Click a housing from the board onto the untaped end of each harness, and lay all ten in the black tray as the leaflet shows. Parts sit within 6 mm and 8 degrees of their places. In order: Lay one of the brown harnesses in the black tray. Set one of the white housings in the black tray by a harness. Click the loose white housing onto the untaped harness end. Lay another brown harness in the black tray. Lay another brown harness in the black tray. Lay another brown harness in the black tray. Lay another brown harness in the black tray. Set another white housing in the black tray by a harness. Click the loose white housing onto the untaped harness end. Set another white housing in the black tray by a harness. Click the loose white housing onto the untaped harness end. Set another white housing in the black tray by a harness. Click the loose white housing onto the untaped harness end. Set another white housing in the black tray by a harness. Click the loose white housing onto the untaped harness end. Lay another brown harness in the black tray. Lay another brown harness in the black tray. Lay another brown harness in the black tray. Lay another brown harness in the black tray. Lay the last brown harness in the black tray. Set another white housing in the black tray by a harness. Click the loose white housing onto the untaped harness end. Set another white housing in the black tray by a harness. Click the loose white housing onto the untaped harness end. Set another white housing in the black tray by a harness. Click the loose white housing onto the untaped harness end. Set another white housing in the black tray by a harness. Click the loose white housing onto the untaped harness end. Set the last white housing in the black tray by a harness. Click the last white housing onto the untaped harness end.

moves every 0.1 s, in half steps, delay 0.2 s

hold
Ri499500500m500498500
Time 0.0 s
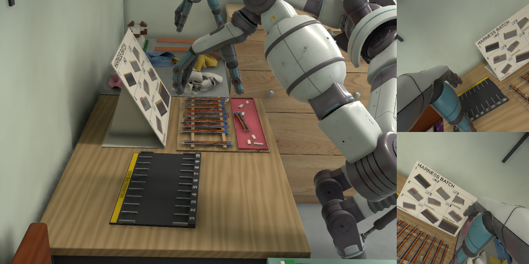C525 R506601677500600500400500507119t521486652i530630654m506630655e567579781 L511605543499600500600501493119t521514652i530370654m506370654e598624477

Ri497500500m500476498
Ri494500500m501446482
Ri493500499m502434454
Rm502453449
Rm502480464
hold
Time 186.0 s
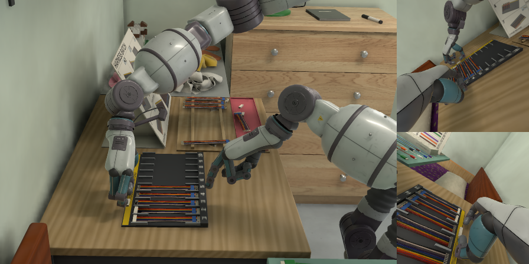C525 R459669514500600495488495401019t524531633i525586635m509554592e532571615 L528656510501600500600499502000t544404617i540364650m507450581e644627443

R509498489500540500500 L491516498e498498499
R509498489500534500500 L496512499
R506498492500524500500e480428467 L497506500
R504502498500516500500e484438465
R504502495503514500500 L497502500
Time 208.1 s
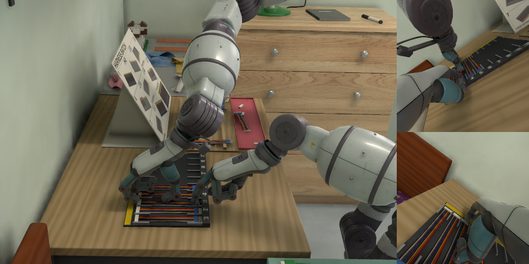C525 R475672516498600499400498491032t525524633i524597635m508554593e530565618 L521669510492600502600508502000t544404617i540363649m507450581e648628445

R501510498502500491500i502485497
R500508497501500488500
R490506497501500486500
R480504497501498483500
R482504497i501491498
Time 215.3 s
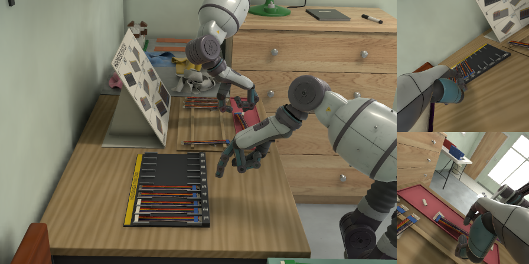C525 R538660635504600499598497518016t524532634i526584635m508554593e559538696 L536653518501600500600499501000t544404617i540364650m507450581e648629446

R527502605503428500500e556500546
R513504604504434498500e557500544
R501508600504440498500e555502540
R495516572503456500500e544510529
R501526538503476500500e525522514
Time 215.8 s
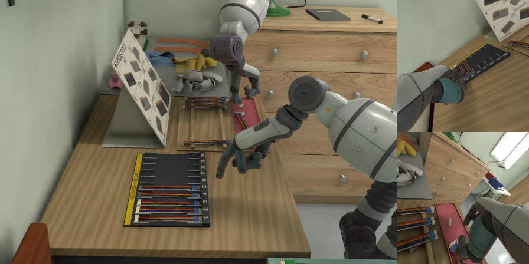C525 R545661662504600502569495572016t524532634i526584635m508554593e573539708 L537653519501600500600499501000t544404617i540364650m507450581e648629446

R501524516503490502500
R498516506
R500510503502498501500
hold
R500502500
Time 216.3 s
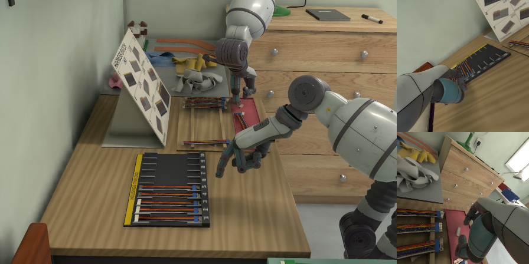C525 R544666670503600504557494582016t524532634i526584635m508554593e579542712 L536653518501600500600499501000t544404617i540364650m507450581e648629446

hold
hold
L500500500
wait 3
R502496501
R502494501
hold
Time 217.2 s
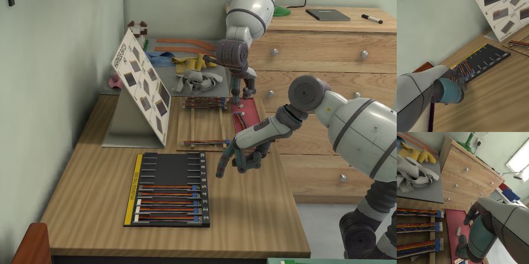C525 R544666670503600505556494583016t524532634i526584635m508554593e579542712 L537653519501600500600499501000t544404617i540364650m507450581e648629446

hold
hold
R497510508
R493520512500498500500
R494526511
R498524506
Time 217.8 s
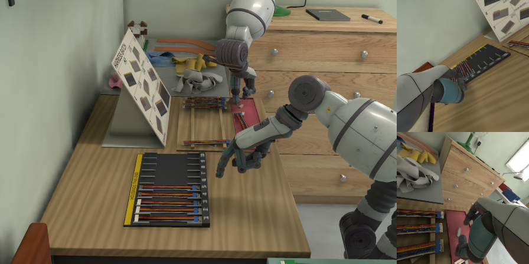C525 R544666671503600505556494583016t524532634i526584635m508554593e579542712 L537653519501600500600499501000t544404617i540364650m507450581e648629446

R500518503
R500510500
hold
hold
Rt500502499i500499500
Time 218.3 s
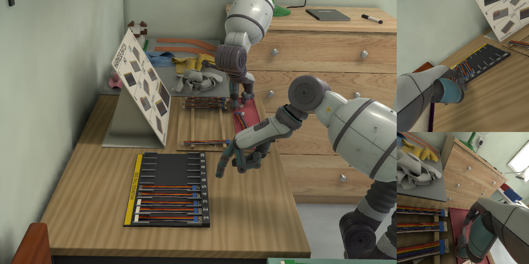C525 R543671673503600505555494583016t524532634i526584635m508554593e578544711 L536653519501600500600499501000t544404617i540364650m507450581e648629446

Rt500505500i500495501
Rt500505500
Ri501495500
Ri501494500
Rt500497499i500498499
Rt500500498i500497498m500500498
Rt500502498m500499496
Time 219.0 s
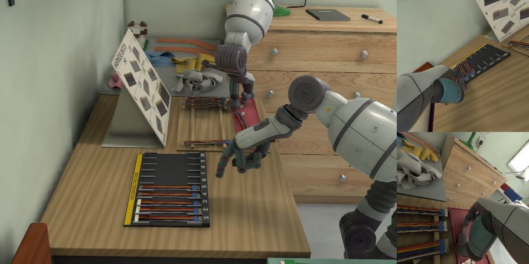C525 R543671672503600505555494583010t524537634i526579636m508554593e578544711 L537653519501600500600499501000t544404617i540364650m507450581e648629446

Rt500504499i500497499
Rm500500496
Rm500500496
Rm500500496
Rm500500496
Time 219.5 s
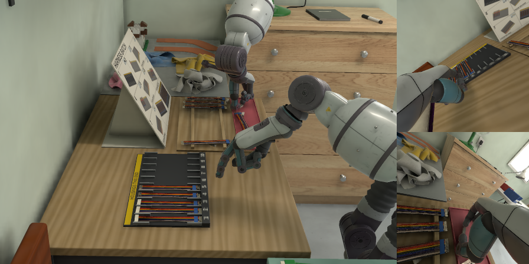C525 R543671672503600505555494583010t524536633i526578636m508554589e578544711 L537653519501600500600499501000t544404617i540364650m507450581e648629446

R500496500
R500478500m500501497
R497458498500502500500
R492448481500510500500
R485450461498520499500
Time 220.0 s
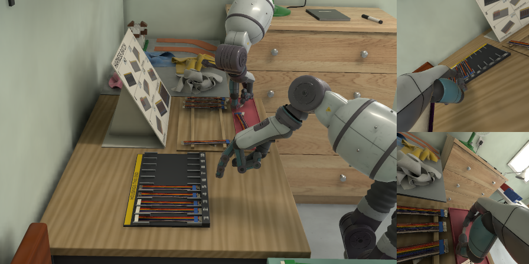C525 R543669672503600505555494583010t524536633i526578636m508554583e579544711 L536653519501600500600499501000t544404617i540364650m507450581e648629446

R470468431501532498500e452500468
R460488408501544498500e429514448
R454502393501550498500e424526438
R455504392500550497500e434530441
R457502393498550499500e441530442
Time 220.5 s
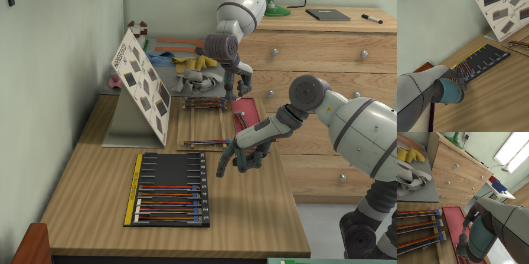C525 R538659659504600504572495569010t524536633i526578636m508555582e572542707 L537653519501600500600499501000t544404617i540364650m507450581e648629446

R458502394498550499500e450528444
R457500396500552500500e455528444
R457502393500552500500e459528448
R457504393497550500500e464528449
R453502395497550500500
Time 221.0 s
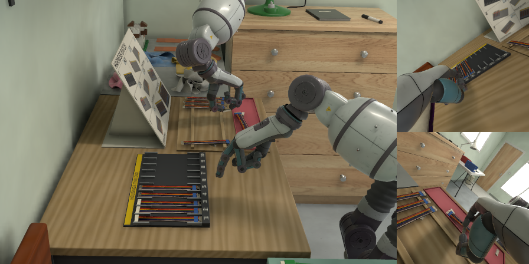C525 R527659632506600503595494530010t524536633i526578636m508555582e557549691 L536653519500600500600500501000t544404617i540364650m507450581e648629446

R451500396499552502500
R451504396499552502500
R449502397497552500500
R444500399497552500500
R444502399499552502500
